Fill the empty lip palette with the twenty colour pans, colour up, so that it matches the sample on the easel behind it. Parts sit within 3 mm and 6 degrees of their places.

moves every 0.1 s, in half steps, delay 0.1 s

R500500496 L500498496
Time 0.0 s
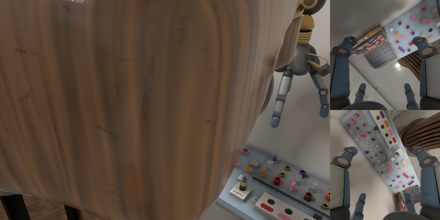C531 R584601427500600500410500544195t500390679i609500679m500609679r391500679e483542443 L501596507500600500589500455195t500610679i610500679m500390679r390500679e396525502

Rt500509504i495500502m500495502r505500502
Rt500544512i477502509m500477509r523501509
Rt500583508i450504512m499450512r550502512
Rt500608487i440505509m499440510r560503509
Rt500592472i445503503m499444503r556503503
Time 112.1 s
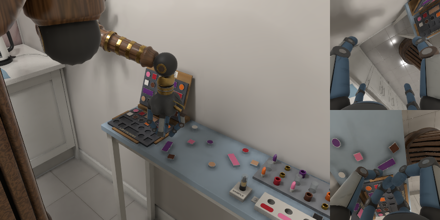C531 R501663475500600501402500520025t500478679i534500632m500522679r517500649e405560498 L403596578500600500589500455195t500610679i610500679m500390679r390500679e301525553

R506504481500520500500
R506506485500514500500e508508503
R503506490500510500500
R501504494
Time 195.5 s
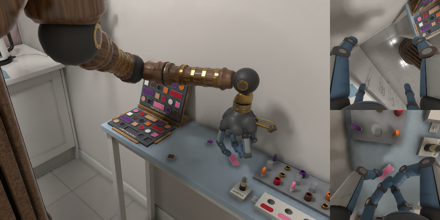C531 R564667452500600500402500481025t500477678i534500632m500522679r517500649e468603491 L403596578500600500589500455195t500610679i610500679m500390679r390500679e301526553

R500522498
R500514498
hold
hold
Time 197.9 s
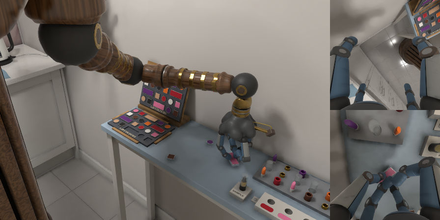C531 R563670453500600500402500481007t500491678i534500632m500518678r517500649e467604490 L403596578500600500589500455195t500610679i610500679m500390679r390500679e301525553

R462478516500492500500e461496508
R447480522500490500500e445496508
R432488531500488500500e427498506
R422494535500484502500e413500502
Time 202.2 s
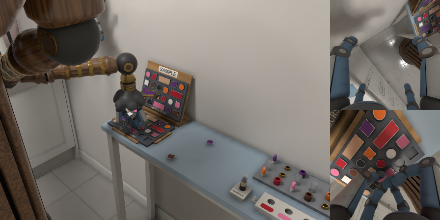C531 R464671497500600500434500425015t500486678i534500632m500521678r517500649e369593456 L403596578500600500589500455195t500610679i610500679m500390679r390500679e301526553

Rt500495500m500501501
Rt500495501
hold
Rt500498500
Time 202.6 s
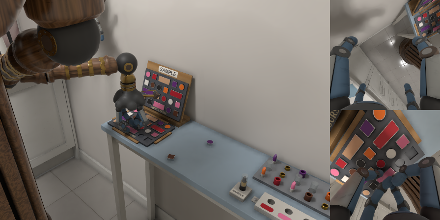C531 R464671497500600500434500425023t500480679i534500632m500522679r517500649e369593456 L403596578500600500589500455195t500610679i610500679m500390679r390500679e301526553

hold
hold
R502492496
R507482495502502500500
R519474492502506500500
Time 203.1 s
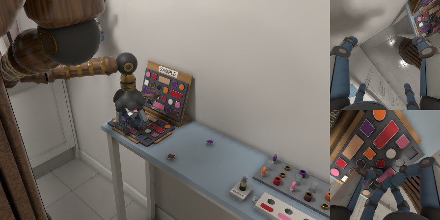C531 R464670497500600500434500425025t500478679i534500632m500522679r517500649e369593456 L403596578500600500589500455195t500610679i610500679m500390679r390500679e301526553

R533472490500512500500e521496529
R554472486500518500500e535500542
R571476482500522500500e548500556
R585482477500526500500e563502566
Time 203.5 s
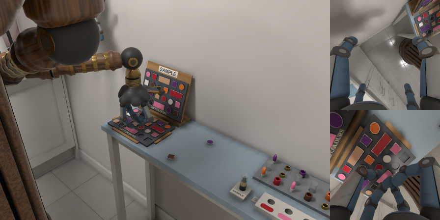C531 R471664496500600500428500431025t500478679i534500632m500522679r517500649e373592462 L402596578500600500589500455195t500610679i610500679m500390679r390500679e302526553

R595488475500530500500e577504569
R600494471500532500500e585504568
R602498471500532500500e589504564
R602500473500532498500e592506557
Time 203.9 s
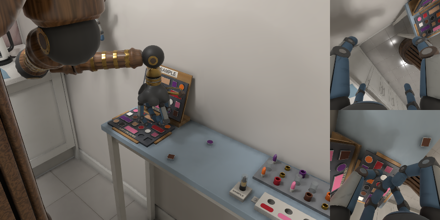C531 R492662491500600500414500448025t500478679i534500632m500522679r517500649e389592477 L403596578500600500589500455195t500610679i610500679m500390679r390500679e301526553

R600500473500532498500e595504551
R600498473500532498500e597500547
R600498473500532498500e600498542
R600500473500532498500e603498536
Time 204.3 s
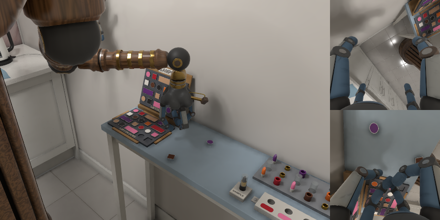C531 R514662486500600500404500472025t500478679i534500632m500522679r517500649e411593490 L403596578500600500589500455195t500610679i610500679m500390679r390500679e301526553

R598500473502532498500e601496530
R587500476502528498500e590496520
R573504480500524498500e575498513
R554508484500518498500
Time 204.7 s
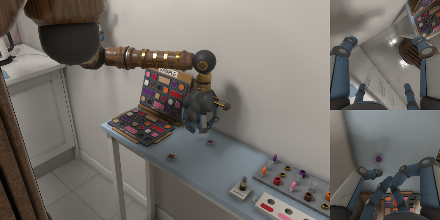C531 R536662480499600500400499495025t500478679i534500632m500522679r517500649e434592497 L403596578500600500589500455195t500610679i610500679m500390679r390500679e301525553

R538510488500512498500
R521508492500508498500
R509508495
hold
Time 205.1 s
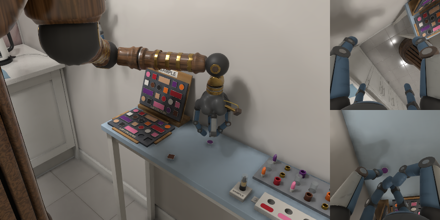C531 R545664478500600500400500506025t500478679i534500632m500522679r517500649e443592498 L403596578500600500589500455195t500610679i610500679m500390679r390500679e301526553

hold
hold
R502510498
R502522498
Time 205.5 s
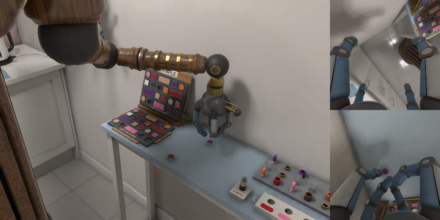C531 R545665478500600500400500506025t500478679i534500632m500522679r517500649e443592498 L402596578500600500589500455195t500610679i610500679m500390679r390500679e301526553

R500528498
R500528498
R500522496
R500514496
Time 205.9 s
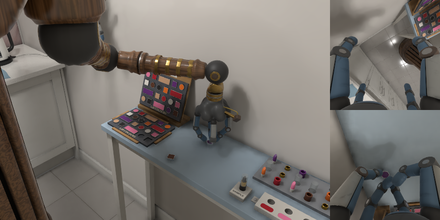C531 R545671478500600500400500506025t500478679i534500632m500522679r517500649e443594497 L403596578500600500589500455195t500610679i610500679m500390679r390500679e301526553

hold
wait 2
Rt500506499m500495499
Rm500494497
Rt500506499m500493497
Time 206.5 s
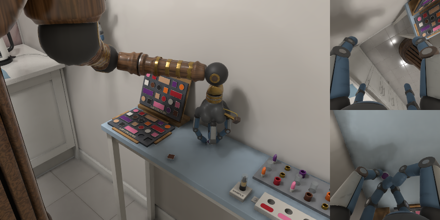C531 R545672478500600500400500506023t500479678i534500632m500521679r517500649e443595497 L402596578500600500589500455195t500610679i610500679m500390679r390500679e301526553

Rt500506499m500493497
Rt500506499
Rt500506499m500495498
Rt500506499m500494497
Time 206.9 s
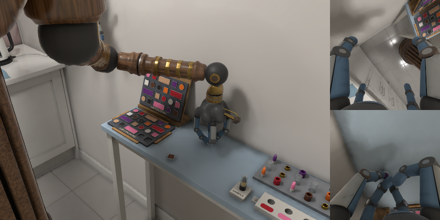C531 R545672478500600500400500506008t500487677i534500632m500515676r517500649e443595497 L402596578500600500589500455195t500610679i610500679m500390679r390500679e301526553

hold
Rt500507498
Rt500508497
hold
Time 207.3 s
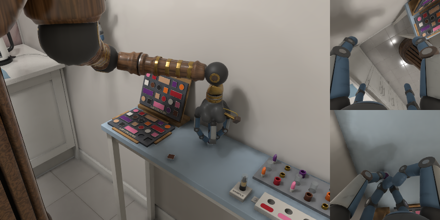C531 R545672478501600500400501506007t500488679i534500632m500515677r517500649e443595497 L403596578500600500589500455195t500610679i610500679m500390679r390500679e301526553

hold
R500500498
R500496498
R498490498
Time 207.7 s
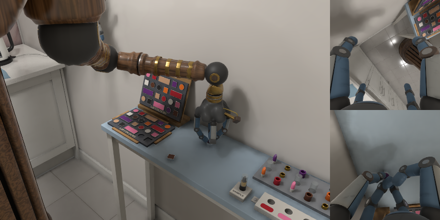C531 R545672478501600500400501506007t500490679i534500632m500517678r517500649e443595497 L403596578500600500589500455195t500610679i610500679m500390679r390500679e301526553

R494486497
R486482498
R476478501500498502500e478496500
R459478505
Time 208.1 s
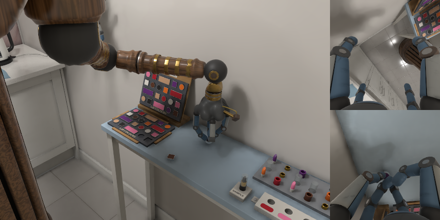C531 R544669478501600500400501506007t500490679i534500632m500517678r517500649e441593497 L403596578500600500589500455195t500610679i610500679m500390679r390500679e301526553

R447482506500498500500
R430488510500496500500
R418492513500494500500
R408496514500494502500e408492479
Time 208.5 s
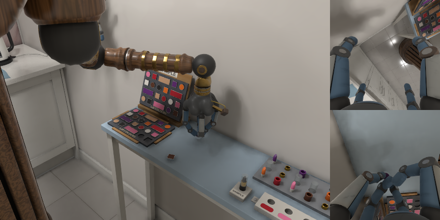C531 R532665480501600500400501504007t500490679i534500632m500517678r517500649e429591496 L402596578500600500589500455195t500610679i610500679m500390679r390500679e301525553

R402500515500494502500e403492471
R400502515500494502500e399486466
R400500515500494502500e402480463
R398500513500496502500e402478457
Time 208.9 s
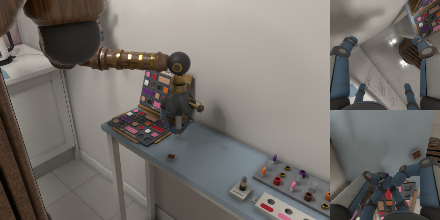C531 R510665484501600500400501499007t500490679i534500632m500517678r517500649e406589489 L402596578500600500589500455195t500610679i610500679m500390679r390500679e301525553

R400500511500496502500e405478451
R411500508500494502500
R423502503
R439504503500498502500
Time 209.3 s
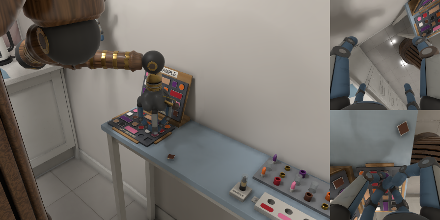C531 R488665487501600500400501495007t500490679i534500632m500517678r517500649e385584478 L402596578500600500589500455195t500610679i610500679m500390679r390500679e301525553

R454508501500498502500
R470510499
R482508498500498502500
R490506499
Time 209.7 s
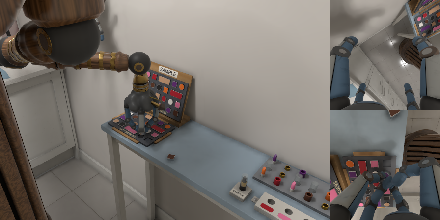C531 R477666487500600500400500494007t500490679i534500632m500517678r517500649e375581471 L403596578500600500589500455195t500610679i610500679m500390679r390500679e302526553

R496506498
hold
hold
hold
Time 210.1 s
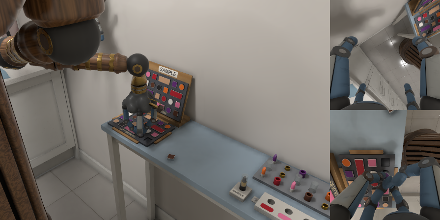C531 R475668487500600500400500493007t500490679i534500632m500517678r517500649e374581470 L403596578500600500589500455195t500610679i610500679m500390679r390500679e301526553

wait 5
R502504498
R502508498
R500510496
R500510496
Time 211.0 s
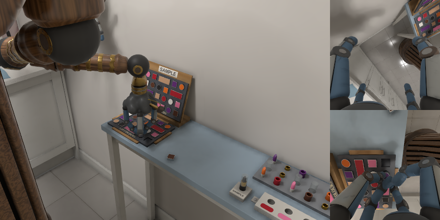C531 R476669487500600500400500493007t500490679i534500632m500517678r517500649e375581470 L403596578500600500589500455195t500610679i610500679m500390679r390500679e301526553

R500508498502500498500
hold
R500500496500500500500
hold
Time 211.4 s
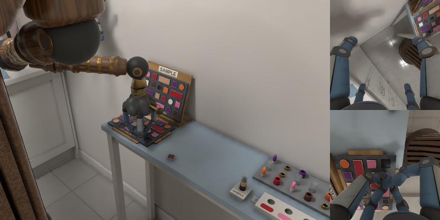C531 R475670487500600501400500493007t500490679i534500632m500517678r517500649e374582469 L402596578500600500589500455195t500610679i610500679m500390679r390500679e301526553

R502500498
hold
hold
Rt500496500m500503500
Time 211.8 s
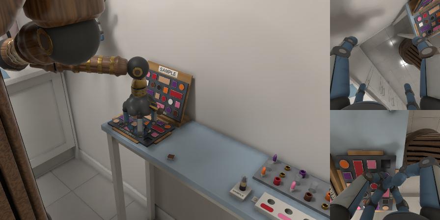C531 R476671487500600500400500493007t500490679i534500632m500517678r517500649e375582470 L403596578500600500589500455195t500610679i610500679m500390679r390500679e301526553

hold
Rt500495500
Rt500495500m500503500
Rt500495500m500503501
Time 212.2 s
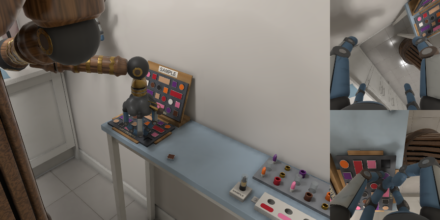C531 R476671487500600500400500493014t500485679i534500632m500519678r517500649e375582470 L402596578500600500589500455195t500610679i610500679m500390679r390500679e301526553

Rt500495500
Rt500495500
hold
hold
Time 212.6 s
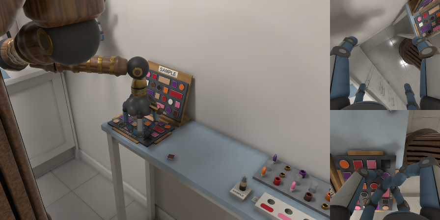C531 R476671487500600500400500493023t500479679i534500632m500522678r517500649e375582470 L403596578500600500589500455195t500610679i610500679m500390679r390500679e301526553

R502492496e500504498
R505484493
R512476485500504500500
R521472476500508500500
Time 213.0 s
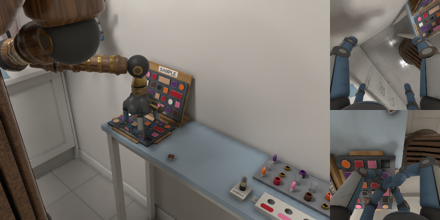C531 R476668486500600500400500494024t500478679i534500632m500522678r517500649e375583469 L402596578500600500589500455195t500610679i610500679m500390679r390500679e301525553

R532472463500510500500
R544474451500512500500
R555482440500516500500e550514538
R562488433500520500500e564522541
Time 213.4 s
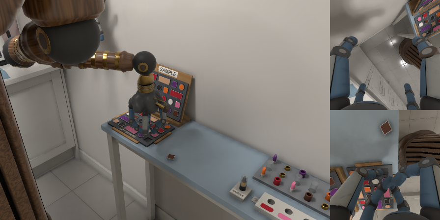C531 R484662478500600501400500502024t500478679i534500632m500522678r517500649e380581475 L402596578500600500589500455195t500610679i610500679m500390679r390500679e301525553

R565494427500520500500e574526543
R564498429500520500500e580528539
R557504438500518500500
R548506447500516500500
